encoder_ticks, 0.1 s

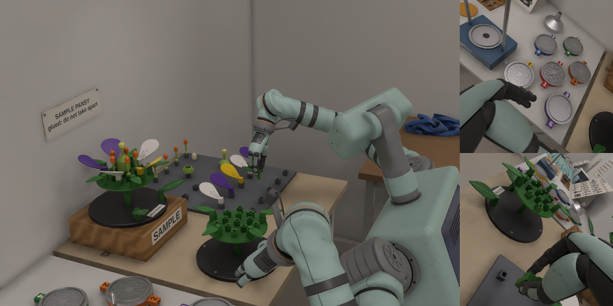R joints 90 73 -43 81 149 -104 -18, 610 -255 897, 0 -1 -100, 13 99 -1, 3, tips 13 27 105, 14 49 106, 6 36 58. L joints 159 147 -77 134 -99 123 -108, 329 352 1038, 36 -80 -48, -52 -60 62, 81, tips 13 10 103, 18 -89 104, 3 -89 105. Torso joints 75. Base. Camera -77 1222 1680, 43 -81 -41, -89 -46 -3
3076,2875,1559,2967,3741,863,1848,3,13,27,105,14,49,106,6,36,58,3862,3720,1171,3571,921,3447,816,81,13,10,103,18,-89,104,3,-89,105,75,0,0,2048

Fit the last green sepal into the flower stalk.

3125,2893,1536,3099,3602,1001,2079,0,13,32,103,14,45,105,6,36,58,3862,3720,1170,3570,921,3446,816,81,13,10,103,18,-89,104,3,-89,105,75,0,0,2048
